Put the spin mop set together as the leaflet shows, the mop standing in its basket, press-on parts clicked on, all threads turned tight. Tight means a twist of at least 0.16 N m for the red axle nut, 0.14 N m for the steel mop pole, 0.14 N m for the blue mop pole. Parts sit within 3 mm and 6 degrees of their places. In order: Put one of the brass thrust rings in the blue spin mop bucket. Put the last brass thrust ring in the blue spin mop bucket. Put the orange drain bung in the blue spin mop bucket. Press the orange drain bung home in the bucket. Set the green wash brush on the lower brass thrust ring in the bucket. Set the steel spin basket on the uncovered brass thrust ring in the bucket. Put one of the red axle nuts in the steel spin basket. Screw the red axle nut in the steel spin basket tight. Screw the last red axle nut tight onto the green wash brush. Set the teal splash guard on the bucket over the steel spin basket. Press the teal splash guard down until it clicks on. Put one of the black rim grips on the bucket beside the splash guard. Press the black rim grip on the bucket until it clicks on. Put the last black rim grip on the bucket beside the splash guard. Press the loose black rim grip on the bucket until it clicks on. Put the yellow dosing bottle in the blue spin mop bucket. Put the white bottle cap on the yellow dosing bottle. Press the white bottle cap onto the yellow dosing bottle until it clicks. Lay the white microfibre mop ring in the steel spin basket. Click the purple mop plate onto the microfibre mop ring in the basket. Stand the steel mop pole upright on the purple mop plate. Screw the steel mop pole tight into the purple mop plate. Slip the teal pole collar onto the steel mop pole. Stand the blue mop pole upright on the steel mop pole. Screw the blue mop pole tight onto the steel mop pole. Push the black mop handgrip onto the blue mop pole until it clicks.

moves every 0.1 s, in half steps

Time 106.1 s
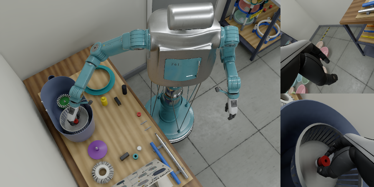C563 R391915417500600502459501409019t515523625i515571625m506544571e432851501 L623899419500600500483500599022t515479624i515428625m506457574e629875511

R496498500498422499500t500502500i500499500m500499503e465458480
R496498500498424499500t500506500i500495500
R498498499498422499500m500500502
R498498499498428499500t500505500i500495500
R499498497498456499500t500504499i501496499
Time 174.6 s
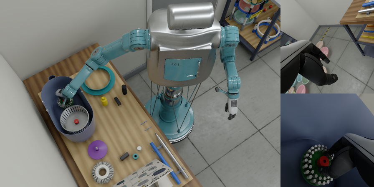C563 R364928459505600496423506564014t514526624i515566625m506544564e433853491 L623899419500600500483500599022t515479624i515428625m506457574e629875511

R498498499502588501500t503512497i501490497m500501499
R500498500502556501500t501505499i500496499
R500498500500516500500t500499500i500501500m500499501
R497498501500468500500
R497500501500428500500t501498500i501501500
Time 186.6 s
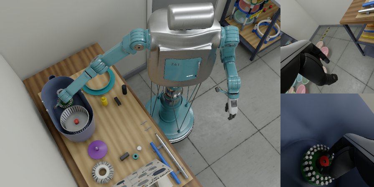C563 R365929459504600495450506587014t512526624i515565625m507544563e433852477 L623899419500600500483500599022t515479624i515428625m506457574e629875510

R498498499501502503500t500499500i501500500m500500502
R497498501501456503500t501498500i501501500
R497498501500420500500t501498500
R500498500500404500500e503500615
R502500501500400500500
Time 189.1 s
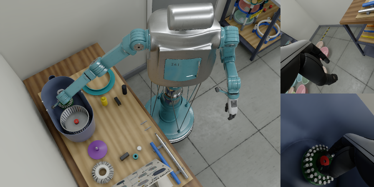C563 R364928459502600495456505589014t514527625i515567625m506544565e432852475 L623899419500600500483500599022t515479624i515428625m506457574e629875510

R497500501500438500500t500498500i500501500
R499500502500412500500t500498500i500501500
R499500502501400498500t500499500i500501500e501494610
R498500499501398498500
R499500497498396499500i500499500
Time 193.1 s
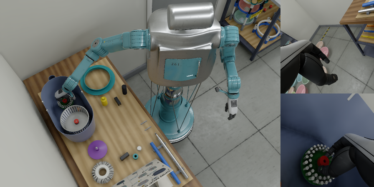C563 R364928459506600500400506502014t514526625i516567625m507543568e433850506 L623899419500600500483500599022t515479624i515428625m506457574e629875511

R499500502501606503500t502509498i501492498m500500497
R499498502502606501500t502511498i501491498m500500497
R500498500502598501500t503513497i501491498m500500497
R500498500502588501500t503514496i501490497m500501498
R500498500500574500500t502510498i501493498
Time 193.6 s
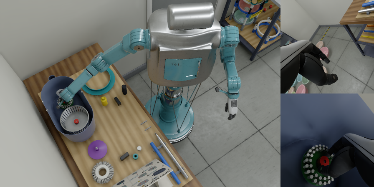C563 R364929459503600495440506580013t514526624i516566625m507544564e434854482 L623899419500600500483500599022t515479624i515428625m506457574e629875511

R499498502500542500500t500502500i500498500m500500501
R497498501502502501500t500499500i500501500
R497498501502456501500t500498500i500501500
R499500502500422500500t501498500i501502500
R502500501500406500500e504506616
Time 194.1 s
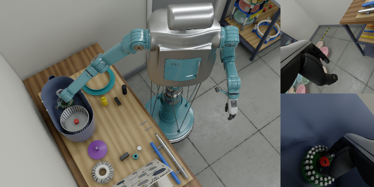C563 R364928459504600496431505572017t514524625i516568625m507544565e434855486 L623899419500600500483500599022t515479624i515428625m506457574e629875511

R500500500500400500500i500501500
R501500498501398498500
R500500500499398497500t501502500i499499500m499500509
R498500499498398499500i499496500
R498500499497402501500e474444541
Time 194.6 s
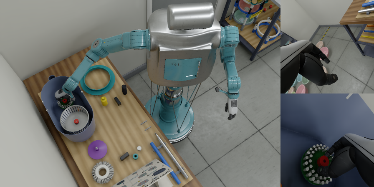C563 R364928459506600501401506489016t515524625i515568625m506543571e433848508 L623899419500600500483500599022t515479624i515428625m506457574e629875511

R498500499497436501500i500498500
R498498499500476500500t500506499i501495499
R501500498500496500500t500512497i501491497m500500497
Rt501515496i502487496
Rt501512497i501489497
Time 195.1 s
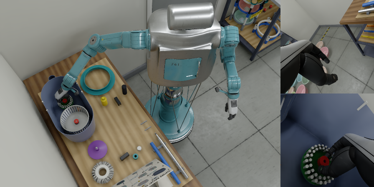C563 R364929459505600502408505461014t515526624i515567625m506544571e430843511 L623899419500600500483500599022t515479624i515428625m506457574e629875511

R500498500498504499500t501505499i501495499m500500497
R500500500500538500500m500500497
R499500502500578500500
R499498502500600500500t501506499i500494499m500500497
R499500502500606500500t502508498i501492498m500500497e511542434
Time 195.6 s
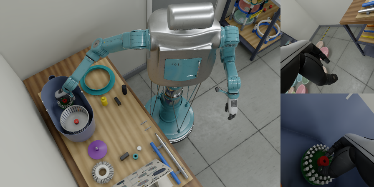C563 R364928459506600499400506506015t514526624i516567625m506544568e434851506 L623899419500600500483500599022t515479624i515428625m506457574e629875511

R499500502502606501500t502510498i501491498
R500498500502604501500t502511498i501490498m500500497
R502498501502596501500t502513497i501490497m500501498
R500498500502588501500t503514497i502489497
R500498500503570499500t502508498i501493498
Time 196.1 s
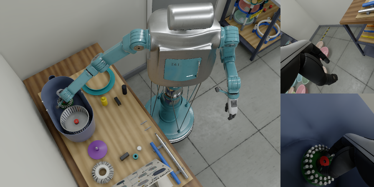C563 R364929459503600495443506582014t514526624i515566625m506544564e434854481 L623899419500600500483500599022t515479624i515428625m506457574e629875510

R500498500t500501500i500499500m500499501
R499498502500490500500t500499500i500501500
R497498501500448500500t500498500i500501500
R499500502500420500500i500501500
R500502500500404500500e506502613
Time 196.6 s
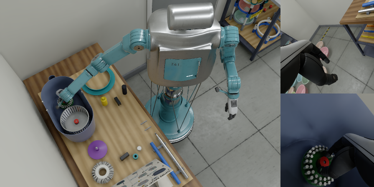C563 R364928459504600497429505570017t514524624i516568625m506543565e434855487 L623899419500600500483500599022t515479624i515428625m506457574e629875510

R500500500500400500500
R501500498500398500500
R501502498498398499500t501501500i500497500m500500510
R500502500498396499500i500496500e481450556
R500500500498406499500i500496500
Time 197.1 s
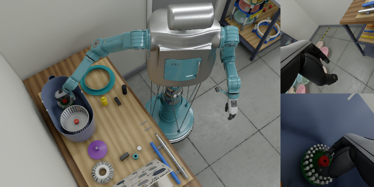C563 R364929459506600502401506485016t515524624i515568626m506543572e432848509 L623899419500600500483500599022t515479624i515428625m506457574e629875510

R498498499497444501500t500504499i500497499m500501502
Rt501509498i501492498m500500498
R501498498500498500500t501514497i502488496m500500497
Ri502487496m500500497
Rm500500497
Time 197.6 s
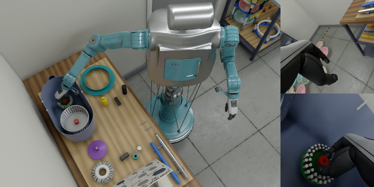C563 R364929459505600503408505461013t515527624i515567625m506543571e430843511 L623899419500600500483500599022t515479624i515428625m506457574e629875511

R499498497500510500500m500500497
R501498498500546500500i502487497m500500497
R500498500500584500500m500500497
R500498500499604502500
R500498500499606502500t503512497m500500497e509540430
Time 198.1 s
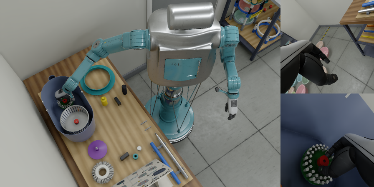C563 R364929459506600500401506510013t514526624i515566625m506543567e434851505 L623899419500600500483500599022t515479624i515428625m506457574e629875511

R498498499500606500500
R498498499502604501500m500500497
R500498500502596501500
R498498499502588501500
R498498499502564501500t503507499i501494499
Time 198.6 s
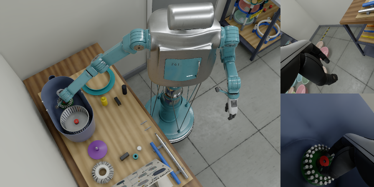C563 R364929459504600495445506583014t513526624i515566625m506543564e433853479 L623899419500600500483500599022t515479624i515428625m506457574e629875511

R500498500502528501500t501500500i501500500m500500501
R498498499502484501500t500499500i500501500
R497498501502442501500t501498500i500501500
R497500501500416500500
R500500500500404500500e505500612
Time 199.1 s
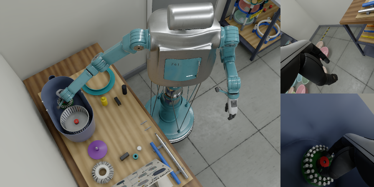C563 R364929459504600497426505567017t513523624i515568625m506543564e434855488 L623899419500600500483500599022t515479624i515428625m506457574e629875511

R500500500498400499500
R500500500498398499500
R500500500498400499500t502505500i500495500m500500510
R501500498498400499500i500499500e478450553
R499500497497414501500t502505500
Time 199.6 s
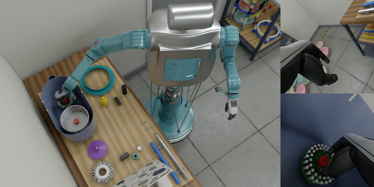C563 R364929459506600502402506481014t515526624i515568626m507543572e432847509 L623899419500600500483500599022t515479624i515428625m506457574e629875511

R498500499499452502500t500501500i500496499
Rt499505499i501490498m500500499
R499500502t499511497i502486496m500500497
Rt499514496i502485496
R501500503500516500500m500500497
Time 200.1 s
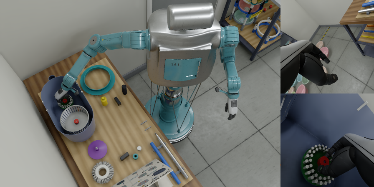C563 R364929459505600502408505461013t516526624i515566625m507543572e430843511 L623899419500600500483500599022t515479624i515428625m506457574e629875510

R501500503500556500500m500500497
R501500503500590500500m500500497e523548467
R498500503500602500500m500500497
R500500504502604501500
R501500503502604501500t501513497m500500497
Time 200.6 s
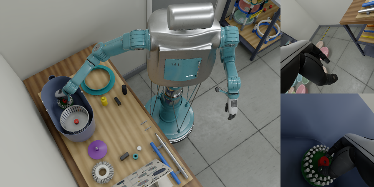C563 R364929459505600498406506533013t514526624i515565625m507543568e435854500 L623899419500600500483500599022t515479624i515428625m506457574e629875510

R501500503501600498500
R503498502501592498500m500500497
R502498501502582501500t502513497i502489497
R502498501502554501500t501506499i501495499m500500499
R502498501500516500500t500499500i500501500m500500502
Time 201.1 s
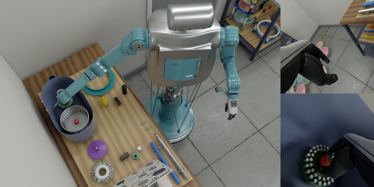C563 R364929459502600495455505589013t514526624i516565625m507543564e433852474 L623899419500600500483500599022t515479624i515428625m506457574e629875510

R500500500500472500500m500500502
R500500500500434500500t500498500i500501500
R500500500500410500500t500498500i500501500e508514614
R498500499500400500500
R499500497498398499500
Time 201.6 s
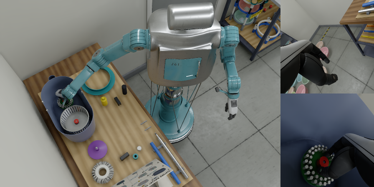C563 R364929459504600498413505550018t514523624i516568626m507543566e434855495 L623899419500600500483500599022t515479624i515428625m506457574e629875511

R501500498498398499500t500501500i500502500m500500502
R501500498498398499500t501506500i500494500m499500508
R499500497498396499500i500494500e473446549
R498498496497420501500t501506500i500499500
R498498499499462502500t500502499i500495498
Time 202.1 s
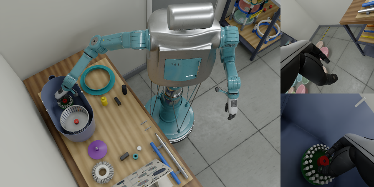C563 R364929459505600502407506465014t515526625i515567626m506543574e431844510 L623899419500600500483500599022t515479624i515428625m506457574e629875510

Rt500507498i501490497m500500499
Rt500512497i502486497m500500497
Rt500508498i501491498
R500500500498522499500t500507499i501494499m500500497
R501500503499564497500m500500497
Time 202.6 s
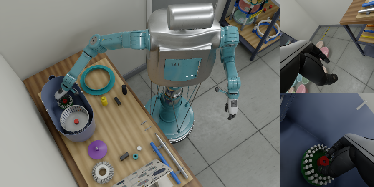C563 R364929459505600502406505466013t515526624i515565626m506543571e431845510 L623899419500600500483500599022t515479624i515428625m506457574e629875510

R501500503500594500500m500500497
R501500503502604501500i501493498m500500497e517544440
R501500503502604501500t501509498i501491498m500500497
R499500502502604501500t501510497i501490497m500500497
R502500501502600501500t501509498i500492498m500500497
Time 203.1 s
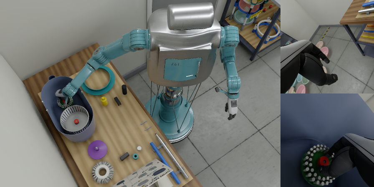C563 R364929459505600497416506554013t514526625i516565626m506544566e435855494 L623899419500600500483500599022t515479624i515428625m506457574e629875511

R502498501502590501500t502508498i500494498m500501498
R500498500500578500500t501507499i500495499
R500498500501546498500t501503500i501498500m500500501
R500498500500508500500t500499500i501500500
R500500500500464500500i500501500
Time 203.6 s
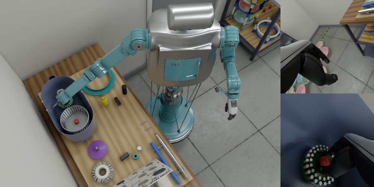C563 R364929459503600495455505589015t514525625i516566626m506544565e433852474 L623899419500600500483500599022t515479624i515428625m506457574e629875511

R500500500500428500500t500498500i500501500
R500500500500408500500t500498500i500502500e507512616
R500500500500400500500t500498500
R501502498498398499500
R499502497498398499500t501503500i499497500m500500507
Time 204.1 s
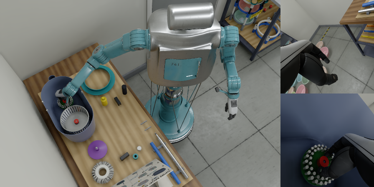C563 R364929459505600499405505530019t514522625i516568626m506544566e435854501 L623899419500600500483500599022t515479624i515428625m506457574e629875510

R498500499498398499500t501507500i500494500m500500509
R499498497498398499500i500493500e473444547
R498498499497428501500t500502500i500496499
R498500499499468502500t500506498i501491497m500500499
R500500500t501512497i502487496m500500497
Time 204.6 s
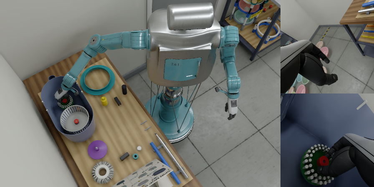C563 R364929459505600502408505461016t515524625i515566626m506544574e430844511 L623899419500600500483500599022t515479624i515428625m506457574e629875510

Rt501516496i503485496
R500498500498502499500m500500497
R501498498498530499500i502485496m500500497
R501500498500572500500m500500497
R500500500502598501500m500500497
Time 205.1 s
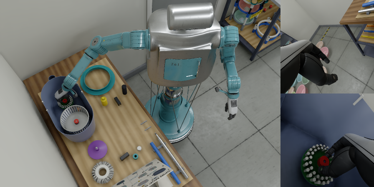C563 R364929459506600501402506483014t513526624i515565626m506544569e433848509 L623899419500600500483500599022t515479624i515428625m506457574e629875510

R501498503502606501500e515542436
R501498503500606500500m500500497
R499498502502606501500
R502498501502598501500
R502498501502588501500t504515496m500500497
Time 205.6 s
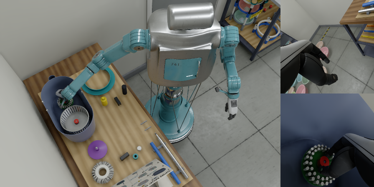C563 R364929459504600496429506570014t513525625i515565626m506544566e435856487 L623899419500600500483500599022t515479624i515428625m506457574e629875510

R500498500502576501500t503511497i501490497m500500498
R500498500503542499500t501503499i500497499m500500501
R500498500500500500500t500499500i500501500m500500502
R499498502500456500500t500498500i500501500
R499498502500424500500t500498500i501501500
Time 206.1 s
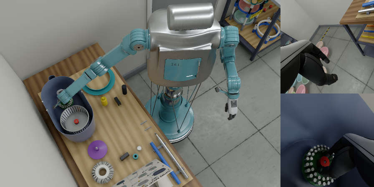C563 R364929459503600496443505582017t513524624i515567626m506544566e434854480 L623899419500600500483500599022t515479624i515428625m506457574e629875510

R500500500500408500500t500498500i501502500e508508611
R501500498500400500500t499497500i500502500
R501502498500398500500t500498500i500503500
R500500500498398499500t502504500i499496500m500500509
R500500500498398499500t502507500i500493500
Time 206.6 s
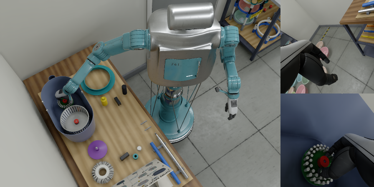C563 R364929459506600500400506507020t513522624i515569626m507544567e435852505 L623899419500600500483500599022t515479624i515428625m506457574e629875510

R498500499498402499500i500495500
R498500499500436500500t501505500i500499499e475456517
Rt501502499i501493498
Rt500507498i501488497m500500498
R500500500498500499500t500512497i502484496m500500497
